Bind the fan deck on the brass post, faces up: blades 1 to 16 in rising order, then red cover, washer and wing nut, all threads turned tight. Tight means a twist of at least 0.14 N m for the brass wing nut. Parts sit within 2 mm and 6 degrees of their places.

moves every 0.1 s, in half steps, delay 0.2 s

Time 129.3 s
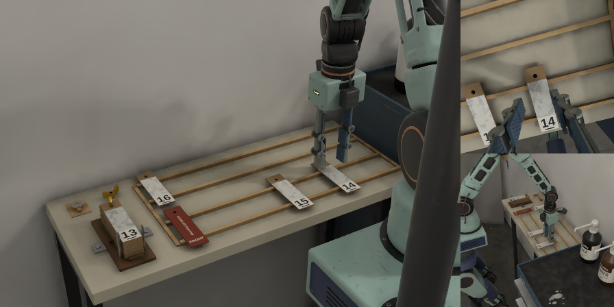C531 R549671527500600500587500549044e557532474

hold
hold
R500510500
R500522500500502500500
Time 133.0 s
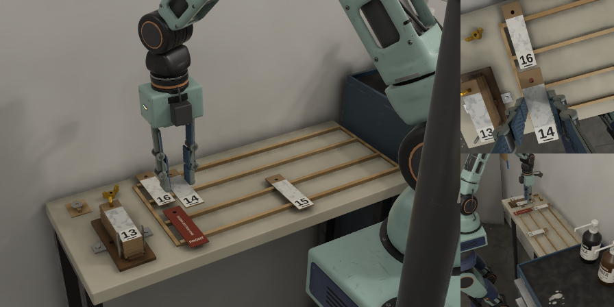C531 R467658488501600500588499548035e523532451

R415502458
R429506465
R453510475
R475510486
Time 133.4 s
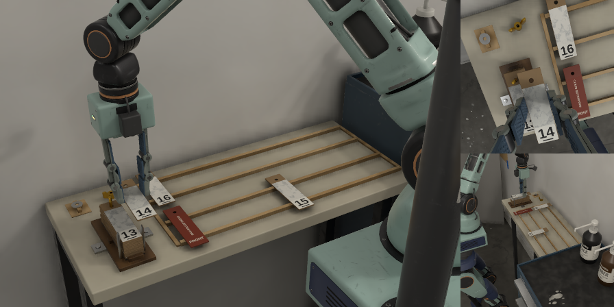C531 R448659479501600500588499547035e513537448

hold
hold
hold
hold
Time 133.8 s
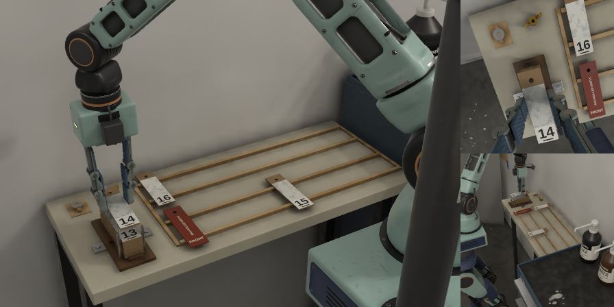C531 R446660478500600500588500547035e511539448

hold
R500502500500498500500
R500506500
R500510500
R500512500
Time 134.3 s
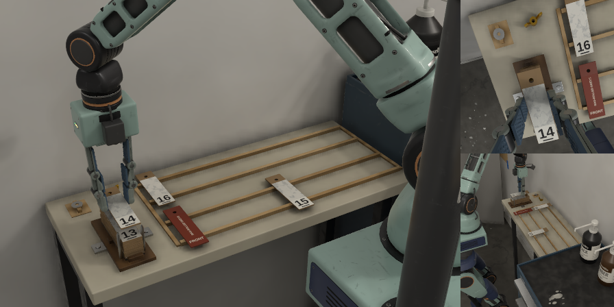C531 R446660478500600500588500548035e511539448

R500512500
R500510500
R500510500
R500512500
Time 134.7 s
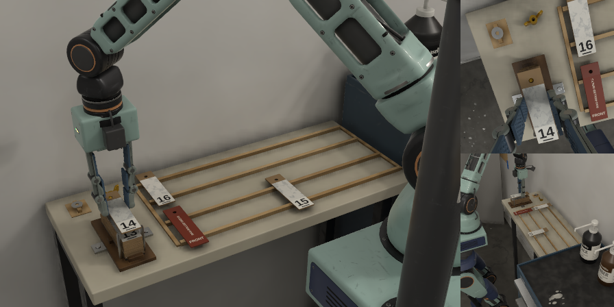C531 R446663478500600500588500548035e510540449

R500512500
R500512500
R500512500
R500510500
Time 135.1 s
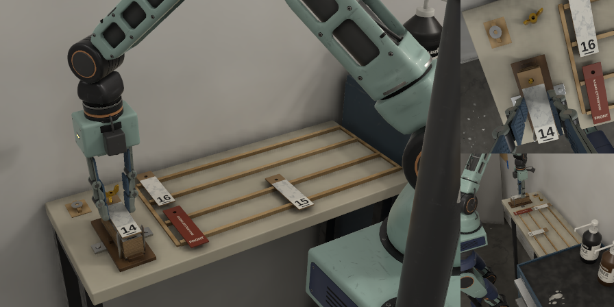C531 R446666478500600500588500548035e509541449

R500506500
hold
hold
R500502500500500500510
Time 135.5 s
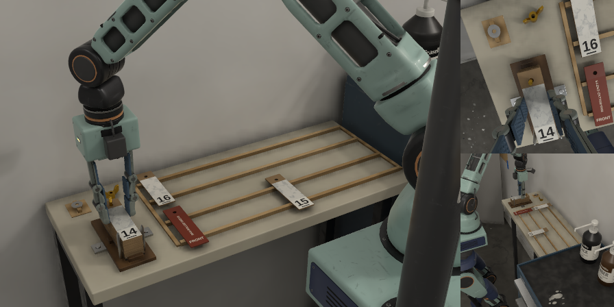C531 R446667478500600500588500548035e508542450

R500502500500500500509
hold
hold
R500492500
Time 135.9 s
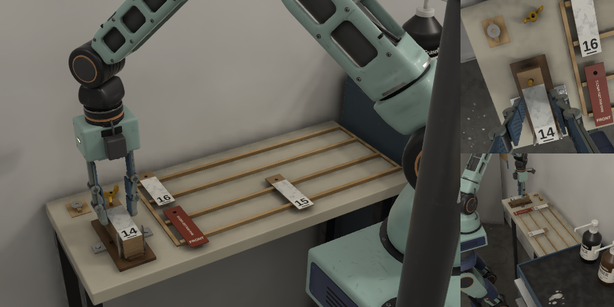C531 R446667478500600499588500548044e508542450

R503476503
R515464507
R540458518
R564466529
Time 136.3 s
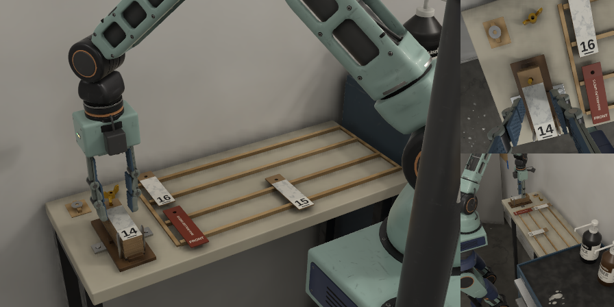C531 R448662479500600500588500548044e511540449

R584486538
R591502542
R592506543
R591506542
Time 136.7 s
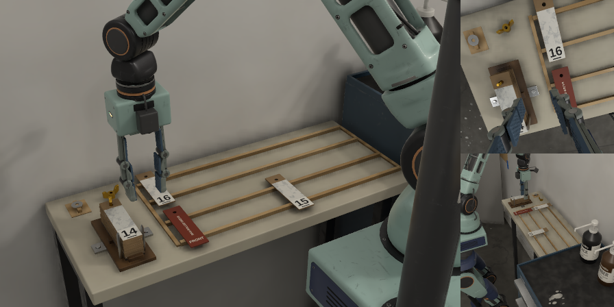C531 R464659486500600500588500548044e521532451

R591508542
R591508542
R591506542
R591506542
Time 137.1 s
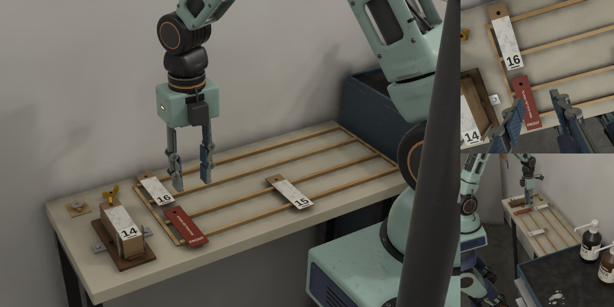C531 R484660495500600500588500548044e531528454

R591508542
R591508542
R591512542
R585520539
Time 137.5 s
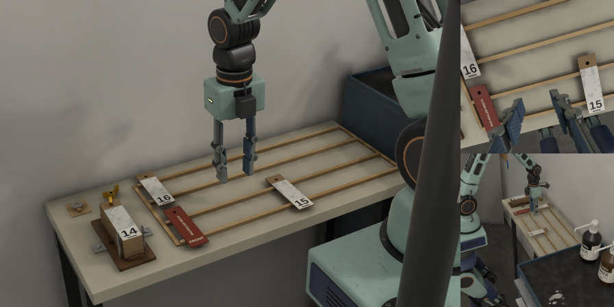C531 R504662504500600500588500548044e539526458

R579532537
R564538529500498500500
R545534521
R525524511
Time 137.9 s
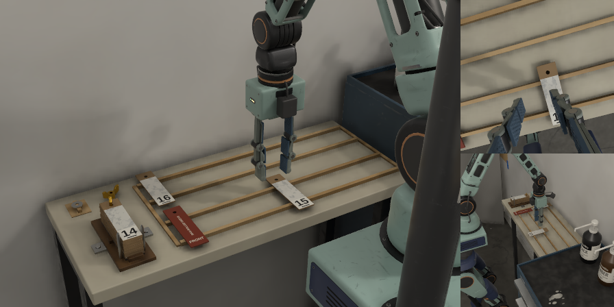C531 R521668512500600500587501549044e545528465

R510512504
hold
R500500500
hold
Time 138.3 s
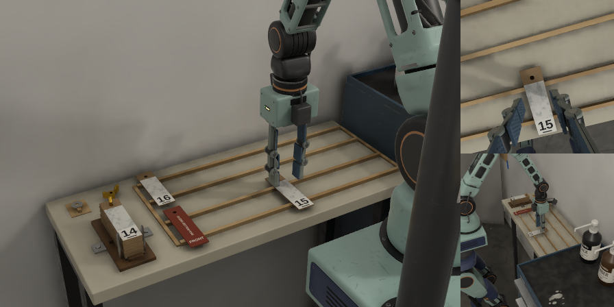C531 R524671514500600500587500549044e545529468

R500504500
R500514500
R500524500
R499526502
R500518500
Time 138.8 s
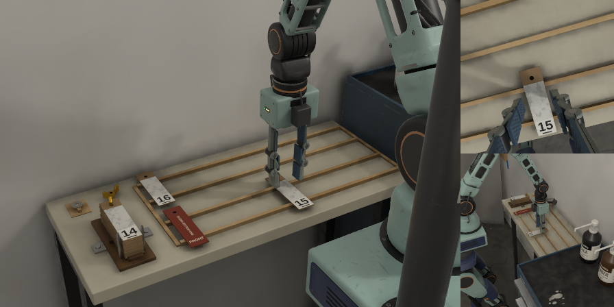C531 R524673514500600500587500549044e544531469

R498510499
hold
hold
hold
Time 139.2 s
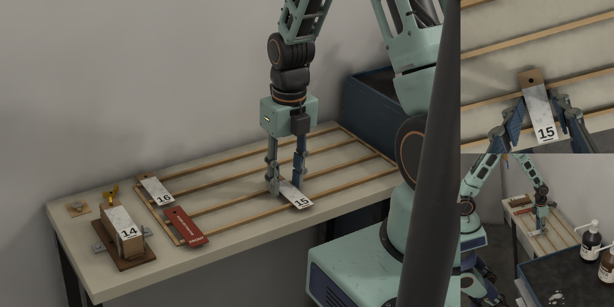C531 R524677514500600500587500549044e543532471

R500498500500502500482
hold
R500500500
hold
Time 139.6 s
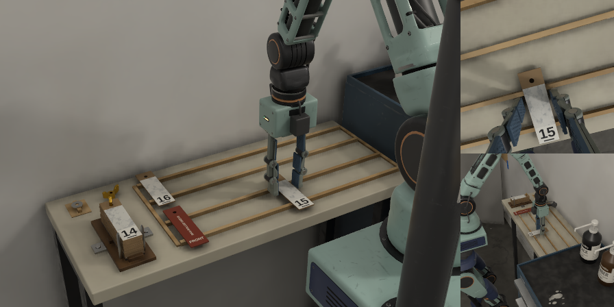C531 R524677514500600500588500548038e543532471

hold
hold
R500494500
R496474499
R481456491
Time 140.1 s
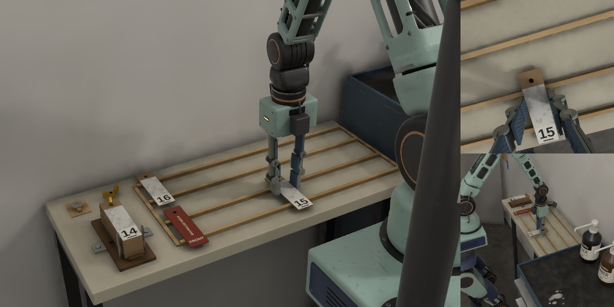C531 R524677514500600500588500548035e544532471

R452450477
R425454467
R408468460
R400480456
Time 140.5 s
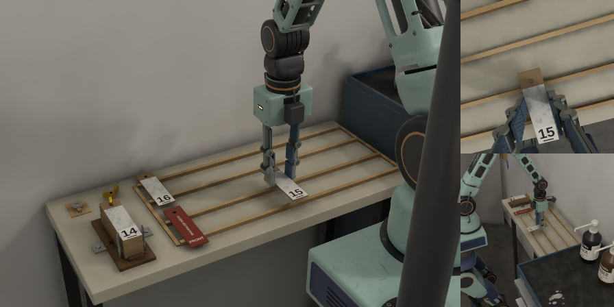C531 R514666509500600500588500548035e542527462

R399486455500500500500
R396486455
R398486456
R400486456
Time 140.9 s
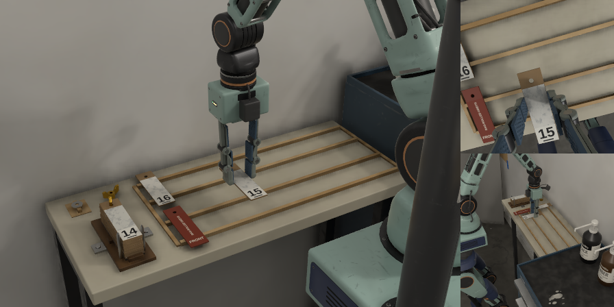C531 R495663501501600500588499548035e533528456

R399486455
R399486455
R402490455
R403494456
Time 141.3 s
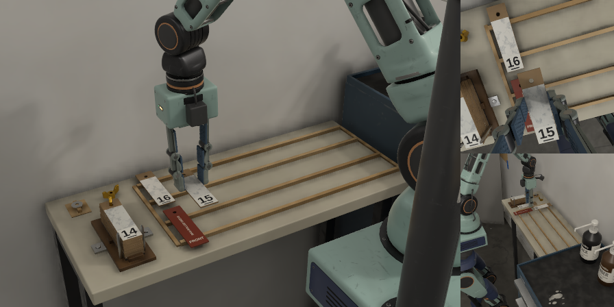C531 R473660491500600500588500548035e524531452

R405498454
R416504459
R443510471
R468510485
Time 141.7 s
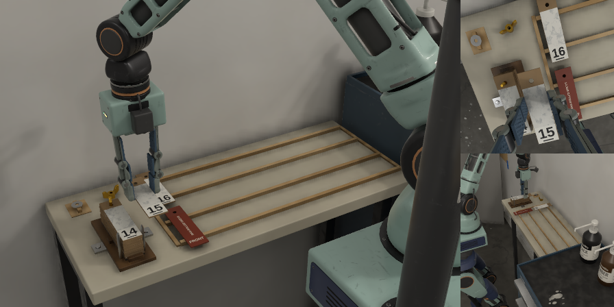C531 R450659480501600500588499548035e513537449

R487504494
hold
hold
hold
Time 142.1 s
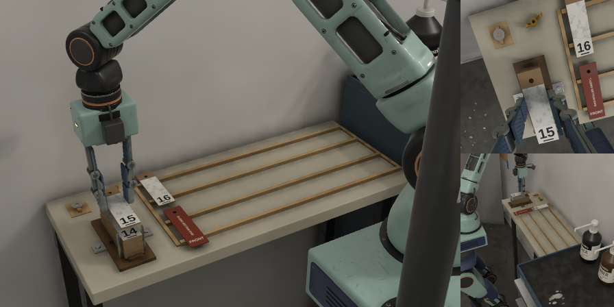C531 R446660478500600500588500548035e511539448

hold
R500504500
R500506500
R500510500
R500510500
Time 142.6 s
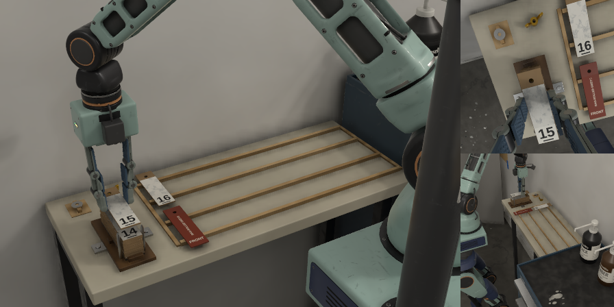C531 R446661478500600500588500548035e511539448

R500512500
R502512501
R502512501
R500510500
